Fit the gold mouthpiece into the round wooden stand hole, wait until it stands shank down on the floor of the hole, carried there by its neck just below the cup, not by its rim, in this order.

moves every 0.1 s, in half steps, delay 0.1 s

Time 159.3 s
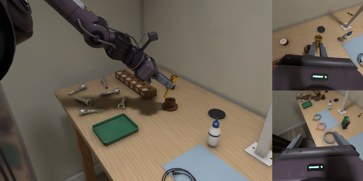C529 R541557259477560577597508523110e518530144 L523580405580560506506501400013e424481376

L507510532500498463500
L506512526501498467500
L505512522502500474500
L504514517500500482500
L503516515501500488500
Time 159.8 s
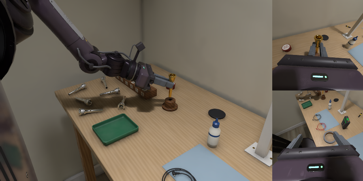C529 R541557259477560577597508523110e517530144 L525585413593537506507499400013e428496382

L500512508
L498506501
L498500500500498500500
hold
hold
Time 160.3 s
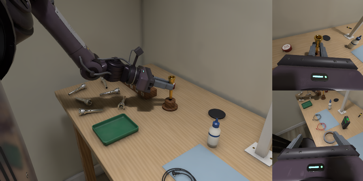C529 R541557259477560577597508523110e517530144 L525587415594535507507499400014e429499383

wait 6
L497500497500500498500
L497502497
hold
L499502498
L499502498
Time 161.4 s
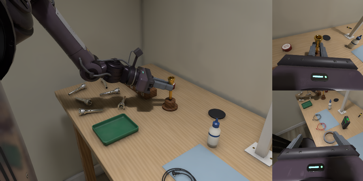C529 R541557259477560577597508523110e517530144 L525587415594534507507499400014e430500383

L499504498
L499504498
L499504498
L499504498
L499502498
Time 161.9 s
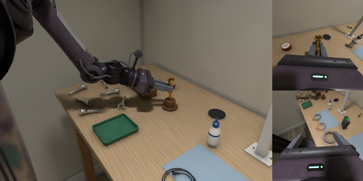C529 R541557259477560577597508523110e517530144 L525589415594534507507499400014e430501383

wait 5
L499496496
hold
hold
L499502496
L499508496
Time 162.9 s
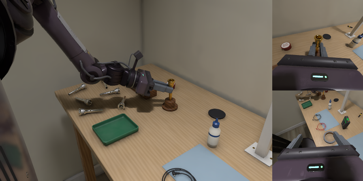C529 R541557259477560577597508523110e517530144 L525590415594534507508500400014e430502383

L499514498
L499516498
L499514496
L499510496
L499506496
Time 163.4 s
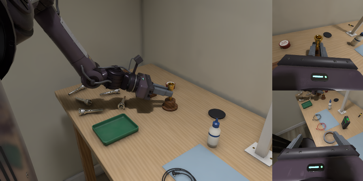C529 R541557259477560577597508523110e517530144 L525594415594534507508500400014e432505384

L499502496
hold
hold
L499500496500502500537
hold
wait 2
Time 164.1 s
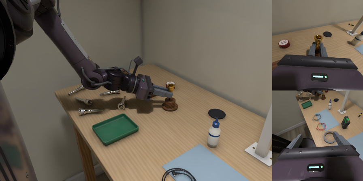C529 R541557259477560577597508523110e517530144 L525595414594534506507500400027e432506384

hold
hold
L494496499
L488492497
L476486497
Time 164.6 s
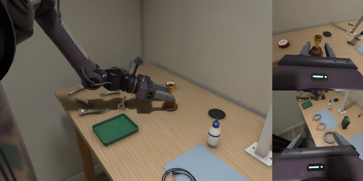C529 R541557259477560577597508523110e517530144 L524595414594534506507500400051e432505384

L462476495
L452466493
L444454493
L446450496
L454454496
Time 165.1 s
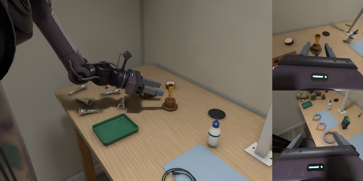C529 R541557259477560577597508523110e517530144 L512586413594534507507500400051e428494381

L470466495
L486484497
hold
hold
hold
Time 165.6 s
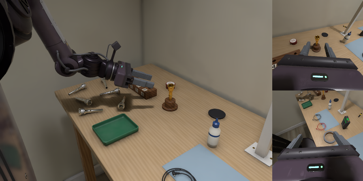C529 R541557259477560577597508523110e518530144 L507581413594534506507500400051e426490380

hold
hold
hold
hold
hold
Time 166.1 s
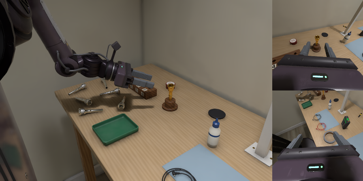C529 R541557259477560577597508523110e518530144 L507581413594534506507500400051e426490380

hold
hold
hold
hold
hold
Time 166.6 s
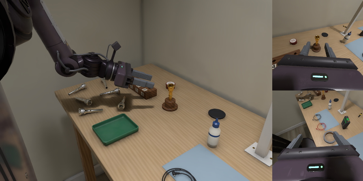C529 R541557259477560577597508523110e518530144 L507581413594534506507500400051e426490380

done
